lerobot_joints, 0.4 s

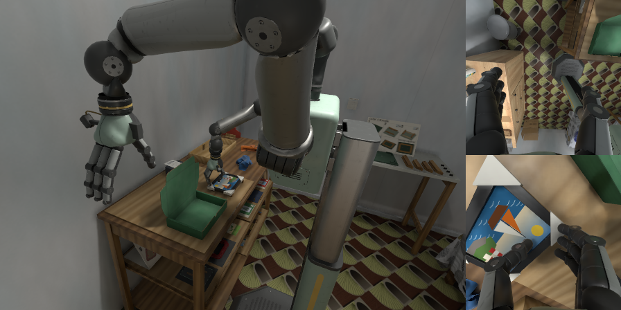R joints 77 45 -105 90 -65 -10 88, 515 -275 73, 1 1 -100, 69 72 1, 41, tips 0 -27 145, 23 32 149, 0 32 149, -23 26 146. L joints 8 139 1 116 -73 48 -150, 368 445 522, 0 0 -100, 0 -100 0, 126, tips 0 76 145, 23 -74 147, 0 -74 147, -23 -74 147. Torso joints 859. Base. Camera -7 762 798, 34 -84 -43, -92 -40 6
{"right_j1.pos": 76.5, "right_j2.pos": 44.8, "right_j3.pos": -104.8, "right_j4.pos": 90.2, "right_j5.pos": -64.8, "right_j6.pos": -9.6, "right_j7.pos": 88.1, "right_grip.pos": 33, "right_thumb_x.pos": 0.0, "right_thumb_y.pos": -27.1, "right_thumb_z.pos": 144.9, "right_index_x.pos": 23.0, "right_index_y.pos": 32.2, "right_index_z.pos": 149.3, "right_middle_x.pos": 0.0, "right_middle_y.pos": 31.6, "right_middle_z.pos": 149.3, "right_ring_x.pos": -23.0, "right_ring_y.pos": 25.5, "right_ring_z.pos": 146.2, "left_j1.pos": 8.3, "left_j2.pos": 139.2, "left_j3.pos": 1.1, "left_j4.pos": 116.4, "left_j5.pos": -73.4, "left_j6.pos": 47.9, "left_j7.pos": -149.6, "left_grip.pos": 100, "left_thumb_x.pos": 0.0, "left_thumb_y.pos": 75.7, "left_thumb_z.pos": 144.9, "left_index_x.pos": 23.0, "left_index_y.pos": -74.1, "left_index_z.pos": 146.5, "left_middle_x.pos": 0.0, "left_middle_y.pos": -74.1, "left_middle_z.pos": 146.5, "left_ring_x.pos": -23.0, "left_ring_y.pos": -74.1, "left_ring_z.pos": 146.5, "t1.pos": 858.9, "forward.pos": 0.0, "left.pos": 0.0, "turn_left.pos": 0.0}

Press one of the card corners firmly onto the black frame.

{"right_j1.pos": 79.8, "right_j2.pos": 46.4, "right_j3.pos": -107.2, "right_j4.pos": 99.7, "right_j5.pos": -67.6, "right_j6.pos": -11.5, "right_j7.pos": 69.7, "right_grip.pos": 31, "right_thumb_x.pos": 0.0, "right_thumb_y.pos": -28.5, "right_thumb_z.pos": 144.9, "right_index_x.pos": 23.0, "right_index_y.pos": 27.8, "right_index_z.pos": 147.0, "right_middle_x.pos": 0.0, "right_middle_y.pos": 28.1, "right_middle_z.pos": 147.0, "right_ring_x.pos": -23.0, "right_ring_y.pos": 26.8, "right_ring_z.pos": 146.2, "left_j1.pos": 8.7, "left_j2.pos": 139.1, "left_j3.pos": 1.0, "left_j4.pos": 116.7, "left_j5.pos": -73.5, "left_j6.pos": 47.8, "left_j7.pos": -149.5, "left_grip.pos": 100, "left_thumb_x.pos": 0.0, "left_thumb_y.pos": 75.7, "left_thumb_z.pos": 144.9, "left_index_x.pos": 23.0, "left_index_y.pos": -74.1, "left_index_z.pos": 146.5, "left_middle_x.pos": 0.0, "left_middle_y.pos": -74.1, "left_middle_z.pos": 146.5, "left_ring_x.pos": -23.0, "left_ring_y.pos": -74.1, "left_ring_z.pos": 146.5, "t1.pos": 859.7, "forward.pos": 0.0, "left.pos": -0.2, "turn_left.pos": 0.0}
